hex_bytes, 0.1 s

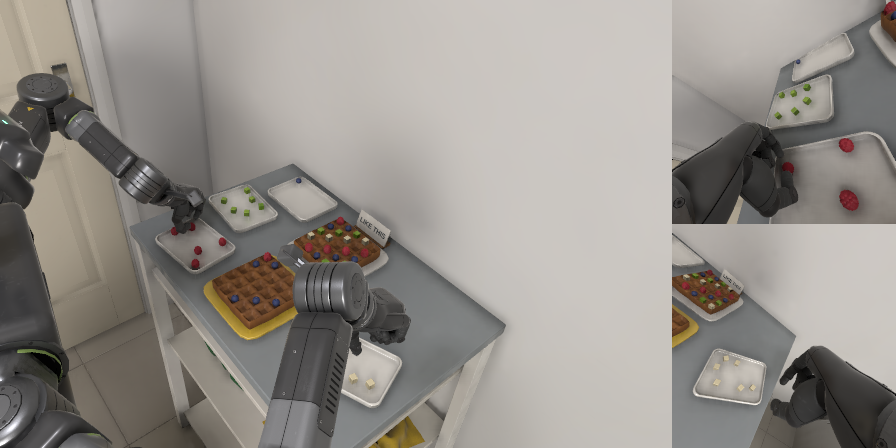R 87 654 515, 0 100 0, 74 0 67, 12, tips 15 27 125, 15 66 126, 6 44 74, -10 40 66, -22 39 60. L -290 806 956, 1 100 4, -34 4 -94, 11, tips 18 -28 106, 17 -65 108, 6 -44 74, -10 -40 66, -22 -39 59. Base. Camera 827, 4 63 77, 100 -6 0

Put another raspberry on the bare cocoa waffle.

800800800800800800DF18008008008008008008008008008008008008008008007FB804830800800800E27800800800800800800800800800800800800800800800800800800
